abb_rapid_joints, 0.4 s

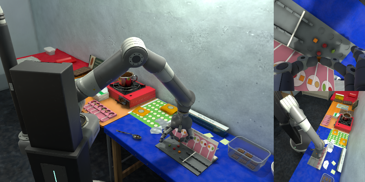R joints 83 45 19 99 -31 47 -148, 270 -515 58, 1 4 -100, 15 99 4, 4, tips 0 -16 158, 30 96 176, 0 12 160, -30 97 175. Torso joints 632. Base. Camera -798 -481 917, 87 17 -46, 18 -98 -1
MoveAbsJ [82.8,44.8,18.9,99.3,-31.0,47.4,-148.0], vmax, fine, tool0;
g_MoveTo 4.5;
Set_thumb [0.0,-16.1,157.6];
Set_index [30.3,95.5,176.2];
Set_middle [0.0,11.6,159.9];
Set_ring [-30.3,96.7,175.5];
Set_torso [631.5];
Set_base [0.0,0.0,0.0];

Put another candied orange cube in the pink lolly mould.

MoveAbsJ [76.4,37.2,20.1,109.5,-28.7,44.4,-137.4], vmax, fine, tool0;
g_MoveTo 0.0;
Set_thumb [0.0,-10.6,154.7];
Set_index [30.3,94.5,176.3];
Set_middle [0.0,2.7,155.0];
Set_ring [-30.3,94.9,176.5];
Set_base [0.0,-0.1,0.0];
